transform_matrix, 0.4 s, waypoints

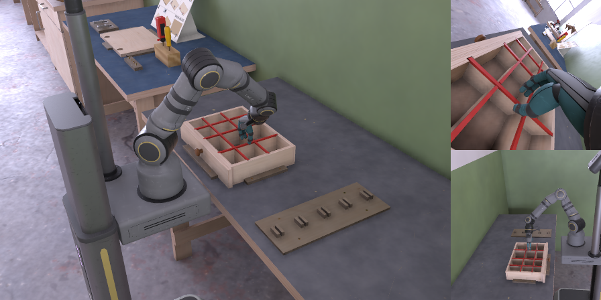R 417 108 942, 3 5 -100, 2 100 5, 25, tips 12 21 105, 20 58 106, 6 58 105. Base. Camera -289 -1119 1778, 38 76 -53, 88 -47 -4
matrix: -0.999 0.018 0.032 0.417 0.019 0.999 0.048 0.108 -0.031 0.048 -0.998 0.942; gripper: 0.025; thumb: 0.012 0.021 0.105; index: 0.020 0.058 0.106; middle: 0.006 0.058 0.105
base: 0.000 0.000 0.000

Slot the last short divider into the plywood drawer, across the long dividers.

matrix: -0.999 0.017 0.029 0.396 0.018 0.999 0.048 0.103 -0.028 0.049 -0.998 1.029; gripper: 0.035; thumb: 0.012 0.014 0.105; index: 0.020 0.065 0.105; middle: 0.006 0.065 0.105
